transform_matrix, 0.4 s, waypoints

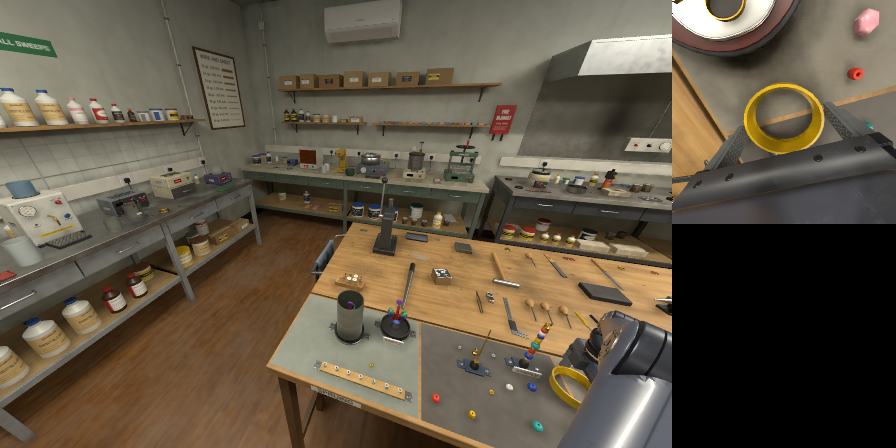R 519 -397 31, 0 0 -100, -99 10 0, 110. Base. Camera 31 173 709, 87 20 -46, 23 -97 0
matrix: -0.100 -0.995 0.000 0.519 -0.995 0.100 0.004 -0.397 -0.004 0.000 -1.000 0.031; gripper: 0.110
base: 0.000 0.000 0.000

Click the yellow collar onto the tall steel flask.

matrix: -0.100 -0.995 0.001 0.519 -0.995 0.100 -0.004 -0.396 0.004 -0.002 -1.000 0.032; gripper: 0.092
